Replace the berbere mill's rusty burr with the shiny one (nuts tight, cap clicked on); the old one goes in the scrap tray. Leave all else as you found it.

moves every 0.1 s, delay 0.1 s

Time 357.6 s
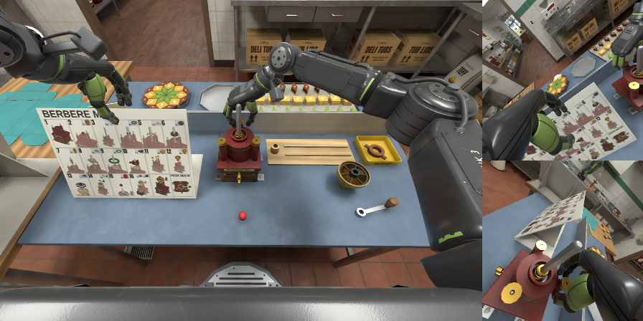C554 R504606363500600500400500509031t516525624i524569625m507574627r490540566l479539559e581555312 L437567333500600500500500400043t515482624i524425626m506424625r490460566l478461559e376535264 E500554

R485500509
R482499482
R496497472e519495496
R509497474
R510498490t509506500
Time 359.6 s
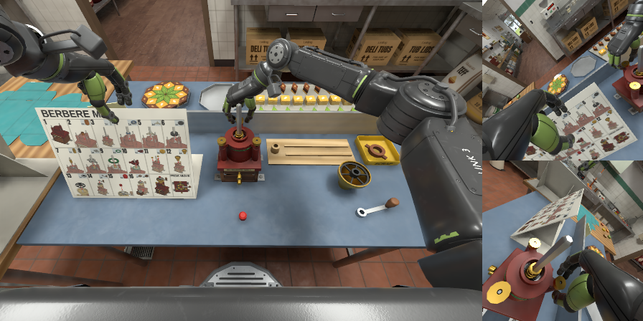C555 R503606365500600500400500509028t515525624i524569625m506569625r490540566l479539559e578554312 L437567333500600500500500400043t515482624i524425626m506424625r490460566l478461559e376535264 E500554

Rt500504500i500495500m500495500
Rt500499500i500495500m500494500
Ri500498500m500499500
R501499499500502500500t501515496i499494498m500493497r500500499l500500499
R502499499500507500500t503531488i498488495m499487493r500500497l500500497
R502499498500513500500t505541481i497482493m499481490l501500497
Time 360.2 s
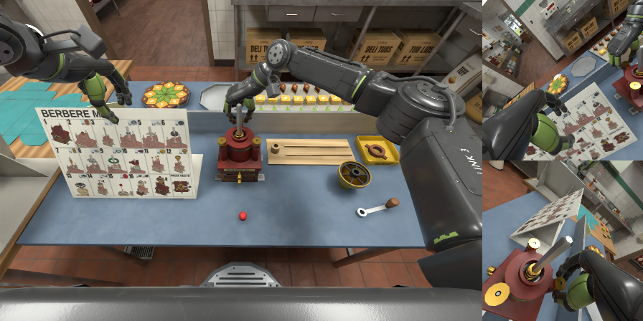C555 R502606365500600500401501510021t515527624i524563625m506563626r490540566l479539559e578554312 L437567333500600500500500400043t515482624i524425626m506424625r490460566l478461559e376535263 E500554

R501498498501516501500i497482493r500500497
R501498499500516501500i497481493m499480490r500500497l501501498
R500498499500515500500l501500498e506489498
R500498499500513500500r500500497l500500498
R501498499500508500500t508539481r500500497l500500498
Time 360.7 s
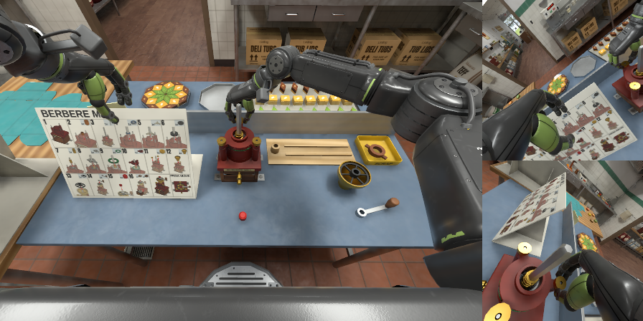C555 R502606365500600500407500536017t513530624i525562625m507563625r490540561l479540555e583550310 L437567333500600500500500400043t515482624i524425626m506424625r490460566l478461559e376535263 E500554

R501498499
Rt510539481i496483493r500501497l500501498
hold
Rt507531488i497487495m498484493r500501499
Rt501511497i499495499m499495498r500500501l500500501
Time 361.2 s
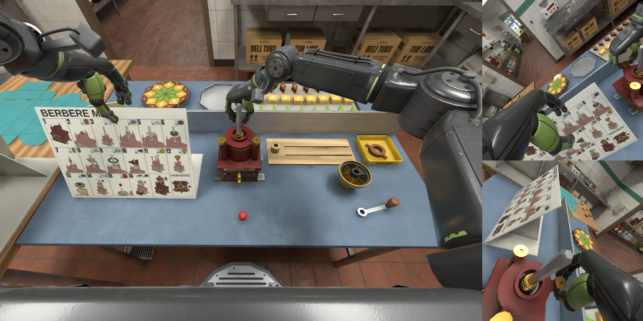C555 R502606365500600500410501543017t514530624i524562625m507563625r490541557l479540552e584549310 L437567333500600500500500400043t515482624i524425626m506424625r490460566l478461559e376535264 E500554

Rt498499500i501501500m500501500r500499501
Rt499497500i501503500m501503500r500499501l500499501
Rt499495500i500504500m501505500
Rt501484500i501517500m500517500r500500502l500500502
Rt502473499i499527500m499527499r500500502l500500502
